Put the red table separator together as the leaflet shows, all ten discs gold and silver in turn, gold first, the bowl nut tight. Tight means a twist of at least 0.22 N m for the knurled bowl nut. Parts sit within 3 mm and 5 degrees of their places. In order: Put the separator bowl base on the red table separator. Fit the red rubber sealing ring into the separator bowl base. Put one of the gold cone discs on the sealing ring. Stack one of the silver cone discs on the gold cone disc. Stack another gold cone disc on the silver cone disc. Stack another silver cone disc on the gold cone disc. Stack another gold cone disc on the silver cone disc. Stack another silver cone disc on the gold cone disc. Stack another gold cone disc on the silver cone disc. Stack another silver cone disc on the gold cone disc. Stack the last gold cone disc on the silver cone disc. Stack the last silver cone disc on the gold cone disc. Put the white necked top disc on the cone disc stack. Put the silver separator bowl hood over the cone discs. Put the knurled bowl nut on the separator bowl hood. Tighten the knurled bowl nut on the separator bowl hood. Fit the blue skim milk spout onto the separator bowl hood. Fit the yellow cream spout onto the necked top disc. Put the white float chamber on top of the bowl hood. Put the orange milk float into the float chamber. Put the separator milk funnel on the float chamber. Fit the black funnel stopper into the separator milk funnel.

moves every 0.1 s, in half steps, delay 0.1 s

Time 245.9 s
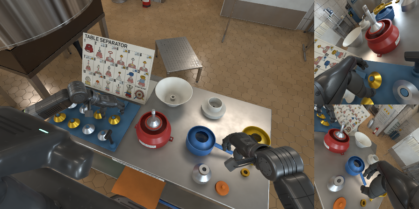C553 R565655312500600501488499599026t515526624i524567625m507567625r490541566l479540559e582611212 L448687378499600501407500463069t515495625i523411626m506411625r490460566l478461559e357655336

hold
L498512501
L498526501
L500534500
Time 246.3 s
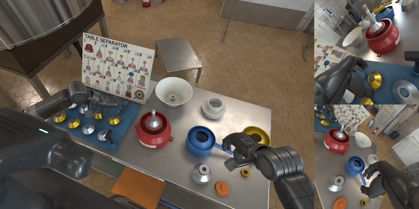C553 R565655312500600501488499599026t515526624i524567625m507567625r490541566l479540559e582611212 L448689378500600500407500463069t515495625i523411626m506411625r490460566l478461559e357655336

L500536500
L500532500
L498524501499500498500
L498514501
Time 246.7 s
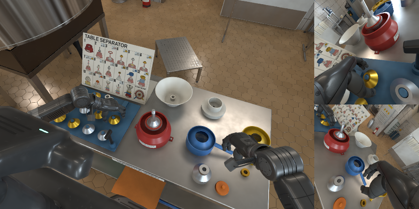C553 R565655312500600501488499599026t515526624i524567625m507567625r490541566l479540559e582611212 L448695378500600500407500463069t515495625i523411626m506411625r490460566l478461559e357657334

hold
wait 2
Lt500495500i500503500m500505500
L500498500
Li500503500m500505500
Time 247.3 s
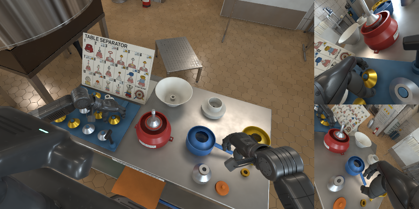C553 R565655312500600501488499599026t515526624i524567625m507567625r490541566l479540559e582611212 L448697378500600500407500463067t515494625i523412626m506412625r490460566l478461559e357658334

Lt500496500i500504500m500504500
hold
Li500504500
Lt500498500i500501500m500502500r500500499l501500499
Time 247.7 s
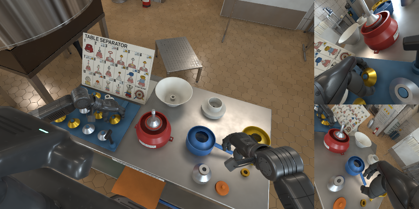C553 R565655312500600501488499599026t515526624i524567625m507567625r490541566l479540559e582611212 L448697378500600500407500463056t515489625i523417626m506418626r490460566l478461559e357658334

Lt500499500i500501500m500500499r500500501l501500500
Lm500499500
Lm500499500r500500501
hold
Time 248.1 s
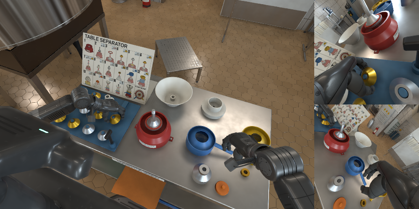C553 R565655312500600501488499599026t515526624i524567625m507567625r490541566l479540559e582611212 L448697378500600500407500463054t515488625i523418626m506419625r490460566l479461559e357658334

hold
Lt500506500i500495500m500494500
Lt500508500i500493500m500493500
Lm500494500
hold
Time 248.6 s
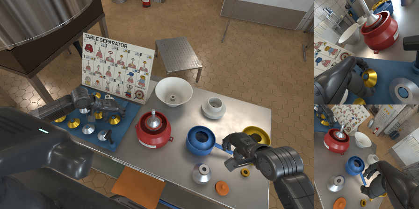C553 R565655312500600501488499599026t515526624i524567625m507567625r490541566l479540559e582611212 L448697378500600500407500463064t515492625i523414626m506414625r490460566l479461559e357658334

hold
hold
L498476501
L498456501
L500450500
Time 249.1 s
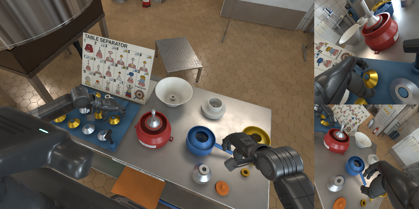C553 R565655312500600501488499599026t515526624i524567625m507567625r490541566l479540559e582611212 L448694378500600500407500463069t515496625i523411626m506411625r490460566l479461559e357658334

L499460498
L498474501
hold
hold
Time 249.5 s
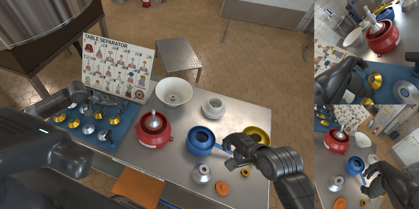C553 R565655312500600501488499599026t515526624i524567625m507567625r490541566l479540559e582611212 L448687378500600500407500463069t515496625i523411626m506411625r490460566l479461559e357655336

hold
L500512500
L500524500
L499534498
L497536499
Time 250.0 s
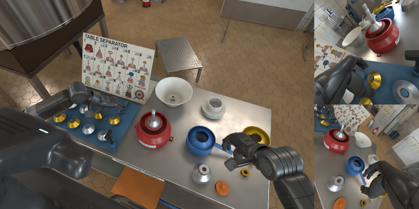C553 R565655312500600501488499599026t515526624i524567625m507567625r490541566l479540559e582611212 L448689378500600500407500463069t515496625i523411626m506411625r490460566l479461559e357656336

L498532501
L500526500501500502500
L500514500
hold
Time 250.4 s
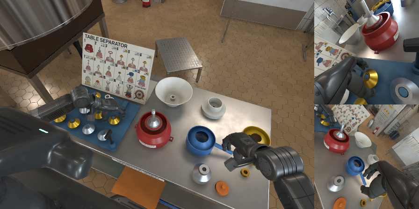C553 R565655312500600501488499599026t515526624i524567625m507567625r490541566l479540559e582611212 L448697378500600500407500463069t515496625i523411626m506411625r490460566l479461559e357658334

hold
Lt500498500i500501500m500503500
Lt500495500i500503500m500505500
Lm500505500
Lt499496500i500503500m500505500
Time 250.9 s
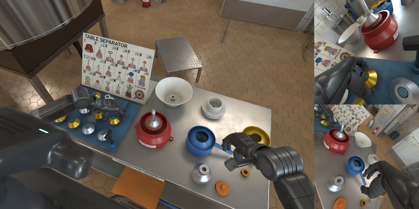C553 R565655312500600501488499599026t515526624i524567625m507567625r490541566l479540559e582611212 L448697378499600500407500463063t516493625i523413626m506415625r490460566l479461559e357658334

Lt499496500i500504500m500503500
hold
Lt500499500i500499500m500501500r500500499
Lt500498500i500500499m500502500r500500498l500500499
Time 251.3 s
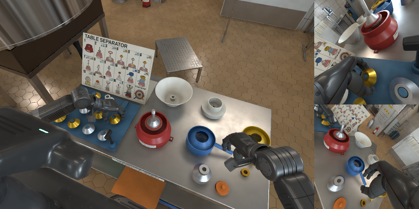C553 R565655312500600501488499599026t515526624i524567625m507567625r490541566l479540559e582611212 L448697378499600500407500463056t515489625i523417626m506419625r490460566l479461559e357658334

Lt500499500i500501500m500501500r500500499l499500500
Lt500498500i500502500m500501500r500500499l500500499
Lt501500500m500499500r500500501l500500501
Lt501500500
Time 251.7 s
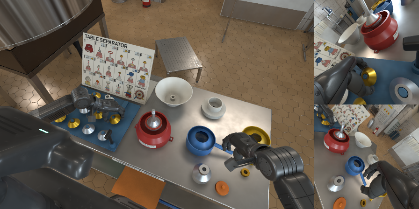C553 R565655312500600501488499599026t515526624i524567625m507567625r490541566l479540559e582611212 L448697378499600500407500463054t515488625i523418626m506420625r490460565l478461559e357658334

Lt500501500
Lt499500500
hold
hold
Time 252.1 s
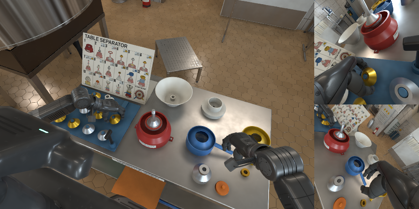C553 R565655312500600501488499599026t515526624i524567625m507567625r490541566l479540559e582611212 L448697378499600500407500463054t515488625i523418625m506419625r490460566l478461560e357658334

hold
Lt500504500i500496500m500496500
Lt500507500i500493500m500492500
hold
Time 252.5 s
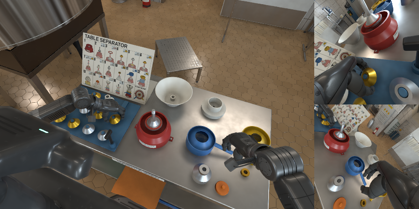C553 R565655312500600501488499599026t515526624i524567625m507567625r490541566l479540559e582611212 L448697378499600500407500463059t514490625i523416626m506417625r490460566l478461560e357658334

hold
hold
hold
L500478500
L500458500
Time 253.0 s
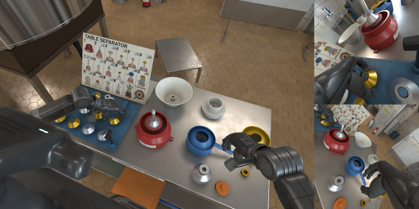C553 R565655312500600501488499599026t515526624i524567625m507567625r490541566l479540559e582611212 L448697378499600500407500463068t514495625i523411625m506411625r490460566l478461560e357658334

L498450501
L497458499
L497474499
L500490500
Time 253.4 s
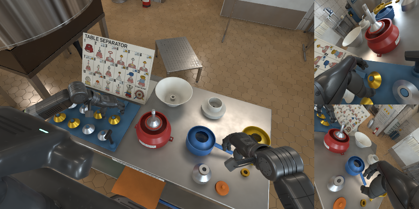C553 R565655312500600501488499599026t515526624i524567625m507567625r490541566l479540559e582611212 L448688378500600500407500463068t515495625i523411625m506411625r490460566l478461560e357655336

hold
hold
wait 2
L498512501
L498526501
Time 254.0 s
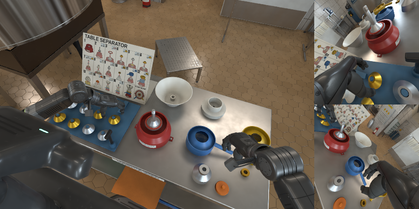C553 R565655312500600501488499599026t515526624i524567625m507567625r490541566l479540559e582611212 L448687378499600500407500463068t515495625i523411625m506411625r490460566l478461560e357655337

L497534499499500498500
L497536499
L500532500
L500524500
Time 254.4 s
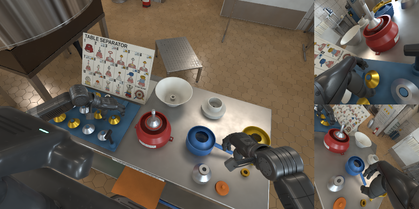C553 R565655312500600501488499599026t515526624i524567625m507567625r490541566l479540559e582611212 L448694378500600500407500462068t515495625i523411625m506411625r490460566l478461560e357657335

L500514500
hold
hold
hold
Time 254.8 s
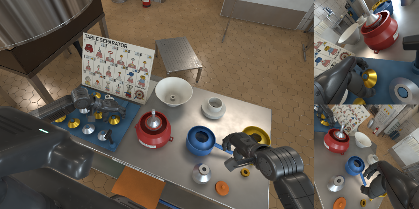C553 R565655312500600501488499599026t515526624i524567625m507567625r490541566l479540559e582611212 L448697378500600500407500463068t515495625i523411625m506411625r490460566l478461560e357658334

Lt500496500i500504500m500505500
L498498501
Lt500496500i500504500m500505500
Lt500496500i500504500m500504500
hold
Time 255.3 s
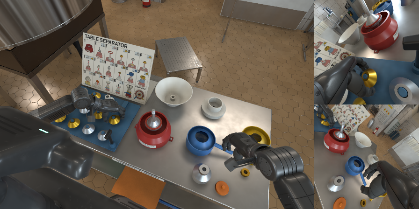C553 R565655312500600501488499599026t515526624i524567625m507567625r490541566l479540559e582611212 L448697378500600500407500463060t515491625i523416625m506417625r490460566l478461560e357658334

Li500501500r500500499l501500499
Lt500498500i500501500m500502500r500500498l501500498
Lt500499500m500500499r499500500l501500500
Lt500498500i500502500m500501500
